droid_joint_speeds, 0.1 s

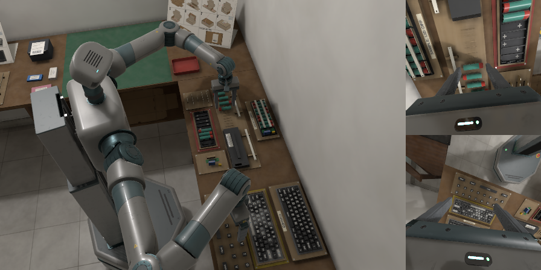R joints 44 100 -27 124 -74 100 -151, 356 -531 1050, 0 0 -100, 0 100 0, 128. L joints 84 30 -92 95 -96 85 -36, 628 132 846, 0 0 -100, -98 20 0, 76. Torso joints 666. Base. Camera 120 -959 2191, 20 57 -80, 93 -37 -4

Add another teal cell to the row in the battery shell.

[0.00, 0.00, 0.00, 0.00, 0.00, 0.00, 0.00, 0.00, -0.06, -0.01, -0.03, -0.03, -0.06, -0.05, -0.01, 0.41, 0.000, 0.000, 0.000, 0.00]
